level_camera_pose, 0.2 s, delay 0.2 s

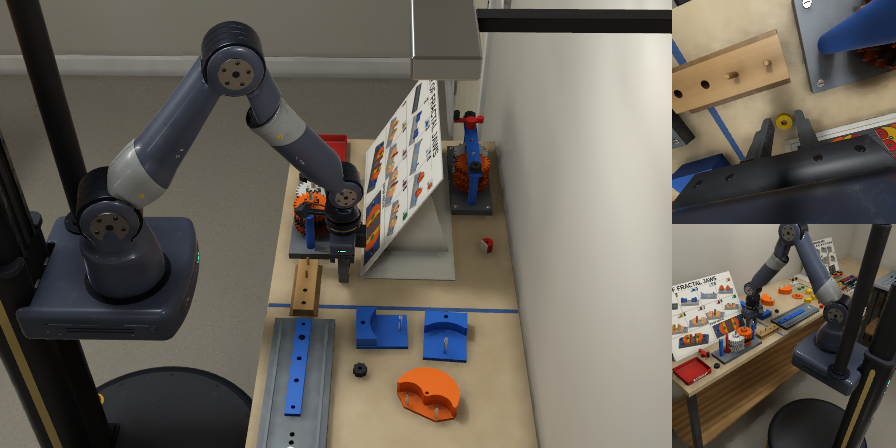R -11 1206 1212, 0 100 1, 6 -1 100, 32. Base. Camera 2022, -2 67 75, 100 2 0
R497802553500600501506499600032 B500500500

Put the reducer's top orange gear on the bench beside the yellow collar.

R498791559500600501524499597048
